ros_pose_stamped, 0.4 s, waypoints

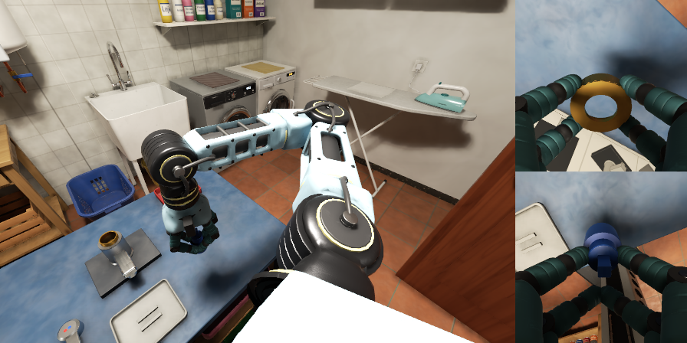R 310 -262 1046, 0 0 -100, -70 -71 1, 18, tips 18 -15 130, 19 19 131, -19 5 127, -19 -5 127. L 547 195 1044, 0 0 -100, -24 97 0, 28, tips 19 22 129, 19 -23 130, -19 -21 130, -19 21 130. Base. Head -66 39. Camera 87 -78 1450, 31 -71 -63, -91 -41 0
right_pose: {position: {x: 0.3099, y: -0.2620, z: 1.0462}, orientation: {x: 0.925, y: -0.379, z: -0.001, w: 0.003}}
right_gripper: {position: 0.0176}
right_thumb: {thumb_x: 0.0185, thumb_y: -0.0151, thumb_z: 0.1305}
right_index: {index_x: 0.0186, index_y: 0.0187, index_z: 0.1312}
right_middle: {middle_x: -0.0186, middle_y: 0.0046, middle_z: 0.1266}
right_ring: {ring_x: -0.0186, ring_y: -0.0053, ring_z: 0.1268}
left_pose: {position: {x: 0.5466, y: 0.1948, z: 1.0436}, orientation: {x: 0.123, y: -0.992, z: 0.000, w: 0.002}}
left_gripper: {position: 0.0282}
left_thumb: {thumb_x: 0.0190, thumb_y: 0.0217, thumb_z: 0.1294}
left_index: {index_x: 0.0186, index_y: -0.0227, index_z: 0.1300}
left_middle: {middle_x: -0.0186, middle_y: -0.0210, middle_z: 0.1298}
left_ring: {ring_x: -0.0186, ring_y: 0.0207, ring_z: 0.1298}
base: {forward: 0.0000, left: 0.0000, turn_left: 0.000}
head: {pan: -1.153, tilt: 0.682}

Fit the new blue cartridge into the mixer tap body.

right_pose: {position: {x: 0.3115, y: -0.2629, z: 1.0456}, orientation: {x: 0.925, y: -0.380, z: -0.002, w: 0.002}}
right_gripper: {position: 0.0028}
right_thumb: {thumb_x: 0.0185, thumb_y: 0.0089, thumb_z: 0.1184}
right_index: {index_x: 0.0186, index_y: -0.0203, index_z: 0.1073}
right_middle: {middle_x: -0.0186, middle_y: -0.0184, middle_z: 0.1115}
right_ring: {ring_x: -0.0186, ring_y: 0.0177, ring_z: 0.1117}
left_pose: {position: {x: 0.5481, y: 0.1939, z: 1.0431}, orientation: {x: 0.123, y: -0.992, z: -0.001, w: 0.002}}
left_gripper: {position: 0.0131}
left_thumb: {thumb_x: 0.0173, thumb_y: -0.0044, thumb_z: 0.1178}
left_index: {index_x: 0.0236, index_y: 0.0193, index_z: 0.1030}
left_middle: {middle_x: -0.0136, middle_y: 0.0180, middle_z: 0.1058}
left_ring: {ring_x: -0.0136, ring_y: -0.0183, ring_z: 0.1068}
base: {forward: 0.0222, left: -0.0022, turn_left: -0.159}
